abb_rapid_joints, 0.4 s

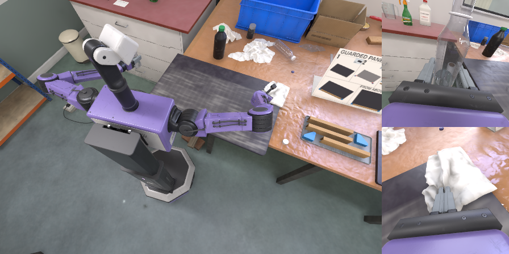R joints 158 74 -17 94 18 25 93, 528 -633 855, 68 -37 -63, -47 -88 1, 3. L joints 85 85 69 124 -50 30 115, 567 284 962, 94 -31 -14, -32 -95 0, 50. Torso joints 720. Base. Camera -270 -372 1823, 42 15 -90, 27 -96 -4
T_ROB_R: MoveAbsJ [157.8,73.7,-16.9,94.3,17.8,24.5,92.9], vmax, fine, tool0;
T_ROB_R: g_MoveTo 3.1;
T_ROB_L: MoveAbsJ [85.4,84.9,68.6,123.7,-49.5,30.2,114.5], vmax, fine, tool0;
T_ROB_L: g_MoveTo 49.9;
Set_torso [720.1];
Set_base [0.0,0.0,0.0];

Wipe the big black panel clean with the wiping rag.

T_ROB_R: MoveAbsJ [146.7,69.8,-2.6,107.1,15.4,26.1,89.1], vmax, fine, tool0;
T_ROB_R: g_MoveTo 0.0;
T_ROB_L: MoveAbsJ [85.6,84.9,68.7,123.7,-48.9,30.0,114.1], vmax, fine, tool0;
T_ROB_L: g_MoveTo 44.0;
Set_torso [719.0];
Set_base [0.1,0.0,0.0];
